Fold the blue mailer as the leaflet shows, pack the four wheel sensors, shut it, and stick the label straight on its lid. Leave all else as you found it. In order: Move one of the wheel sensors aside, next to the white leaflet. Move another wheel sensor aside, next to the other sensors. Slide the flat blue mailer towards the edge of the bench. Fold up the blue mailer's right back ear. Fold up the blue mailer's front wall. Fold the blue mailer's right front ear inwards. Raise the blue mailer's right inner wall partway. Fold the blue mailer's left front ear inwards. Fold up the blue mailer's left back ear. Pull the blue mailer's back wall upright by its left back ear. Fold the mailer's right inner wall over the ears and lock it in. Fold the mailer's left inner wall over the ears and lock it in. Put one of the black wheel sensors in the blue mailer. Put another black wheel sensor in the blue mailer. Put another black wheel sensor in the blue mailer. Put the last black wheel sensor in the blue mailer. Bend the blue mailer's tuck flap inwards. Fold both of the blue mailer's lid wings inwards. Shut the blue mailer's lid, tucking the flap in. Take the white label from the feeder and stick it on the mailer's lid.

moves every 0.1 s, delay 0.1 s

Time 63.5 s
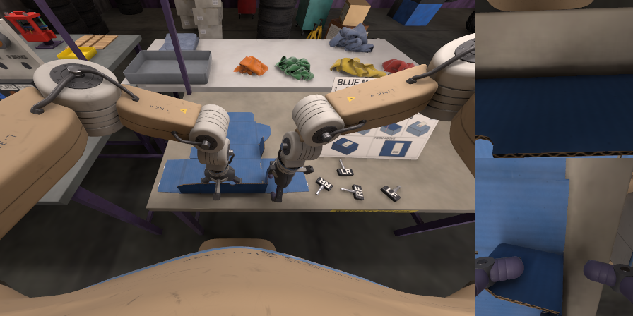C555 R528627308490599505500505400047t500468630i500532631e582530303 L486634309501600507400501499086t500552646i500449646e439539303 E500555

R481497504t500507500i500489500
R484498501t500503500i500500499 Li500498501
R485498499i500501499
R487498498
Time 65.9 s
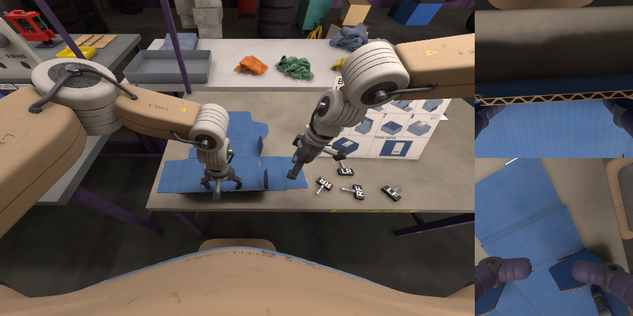C555 R545609315487599501450494413035t500473630i500525629e598520296 L486633309501600507400501499087t500552646i500448646e439539303 E500555

R538515513492542502500e527516488
R531523512492543502500e517518492 Li500502501
R520531512493541503500e510522496
R510539513493542503500 Lt500495501
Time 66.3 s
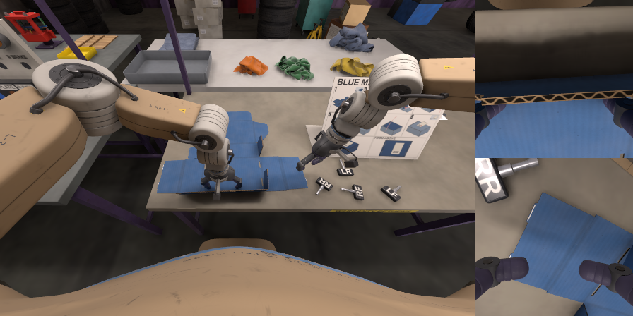C555 R560618320482598499410483460040t500472630i500528630e611527291 L486634309501600507400501499087t500553646i500448646e438539303 E500555

R503535510494534502500
R499519504497518501500
Lt500495501i500503501
hold
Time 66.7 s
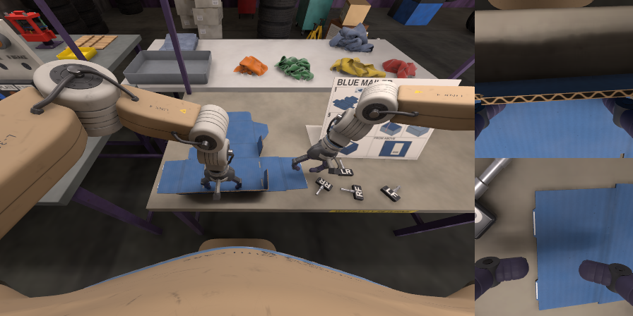C555 R562630324479598499402479500040t500472630i500528630e611537291 L486634309501600507400501499087t500552646i500448646e439540303 E500555

hold
Lt500494501
hold
R498498500
hold
R498498499 Li500504501
